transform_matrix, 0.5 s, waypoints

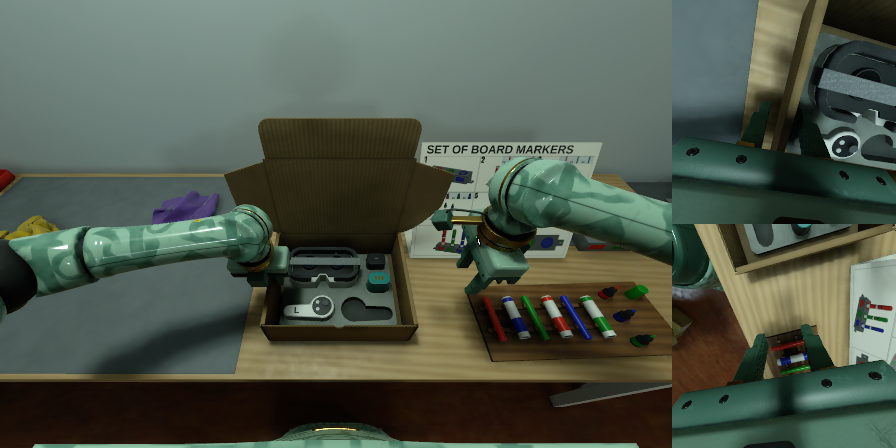R 372 -240 190, 0 0 -100, 100 -1 0, 43. L 424 147 78, 13 0 -99, 0 -100 0, 35. Base. Head 0 50. Camera 131 0 624, 64 0 -77, 0 -100 0
right matrix: 0.012 1.000 -0.002 0.372 1.000 -0.012 -0.003 -0.240 -0.003 -0.002 -1.000 0.190; gripper: 0.043
left matrix: 0.991 0.005 0.134 0.424 0.005 -1.000 -0.001 0.147 0.134 0.002 -0.991 0.078; gripper: 0.035
base: 0.000 0.000 0.000
head: -0.001 0.874

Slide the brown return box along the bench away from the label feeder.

right matrix: 0.008 1.000 -0.001 0.372 1.000 -0.008 -0.003 -0.241 -0.003 -0.001 -1.000 0.189
left matrix: 0.992 -0.001 0.130 0.424 0.000 -1.000 -0.006 0.147 0.130 0.005 -0.992 0.078; gripper: 0.007
